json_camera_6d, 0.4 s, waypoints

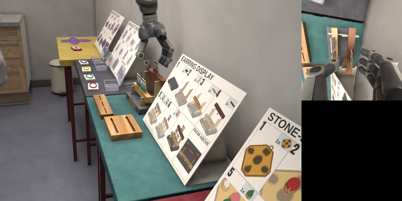R 22 -162 1294, 13 89 44, 93 -27 27, 46, tips 0 -36 175, 30 34 178, 0 33 178, -30 33 178. Base. Camera 1338, 4 -92 -38
{"arm": {"position": [0.022, -0.162, 1.294], "rotation": [-0.356, -0.370, 0.858, 0.925, -0.269, 0.268], "gripper": 0.046, "thumb": [0.000, -0.036, 0.175], "index": [0.030, 0.034, 0.178], "middle": [0.000, 0.033, 0.178], "ring": [-0.030, 0.033, 0.178]}, "base": [0.000, 0.000, 0.000]}

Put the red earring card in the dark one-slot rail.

{"arm": {"position": [0.022, -0.167, 1.293], "rotation": [-0.356, -0.370, 0.858, 0.925, -0.269, 0.268], "gripper": 0.050, "thumb": [0.000, -0.038, 0.175], "index": [0.030, 0.035, 0.178], "middle": [0.000, 0.035, 0.178], "ring": [-0.030, 0.036, 0.178]}, "base": [0.000, 0.000, 0.000]}
